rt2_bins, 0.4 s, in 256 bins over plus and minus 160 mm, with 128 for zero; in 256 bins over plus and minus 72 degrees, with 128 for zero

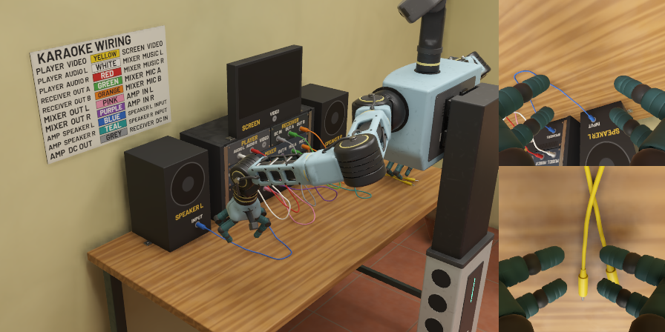R 322 -432 15, 0 0 -100, -4 -100 0, 28, tips 19 -22 109, 19 23 109, -19 22 109, -19 -22 109. L 290 484 194, 26 -15 -95, 50 86 0, 58, tips 19 37 119, 19 -37 119, -19 -37 119, -19 37 119. Base. Camera -654 1480 1015, 61 -67 -41, -74 -67 -1

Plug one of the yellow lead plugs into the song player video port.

0 128 126 122 127 127 127 214 128 130 127 128 124 126 128 125 126 128 132 126 128 128 128 128 128 128 123 128 128 128 128 128 128 128 128 128 128 128 128 128 128 128
